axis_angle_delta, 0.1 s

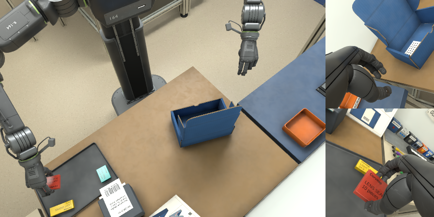R 531 -524 80, 4 -1 -100, 97 -24 4, 44, tips 13 10 105, 20 67 105, 5 67 105, -8 34 51, -18 33 46. L 488 297 160, 14 -9 -99, -83 53 -17, 22, tips 13 -22 104, 20 -57 105, 6 -57 106, -8 -34 55, -18 -33 50. Base. Camera 891 -197 938, -45 17 -88, 45 89 -6

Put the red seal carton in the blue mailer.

right position: -0.6 5.5 2.7; rotation: -0.06 -0.58 0.81 3.2; gripper: 2.9; thumb: 0.1 2.1 -0.4; index: -0.1 -1.1 -0.2; middle: 0.0 -1.2 -0.3; ring: 0.0 0.0 -0.1; little: 0.0 0.1 -0.1
left position: 0.0 0.0 0.0; rotation: -0.94 -0.14 0.32 0.1; gripper: 2.2; thumb: 0.0 0.0 0.1; index: 0.0 0.0 0.0; middle: 0.0 0.0 0.0; ring: 0.0 0.0 0.0; little: 0.0 0.0 0.0
base: 0.0 0.0 0.0
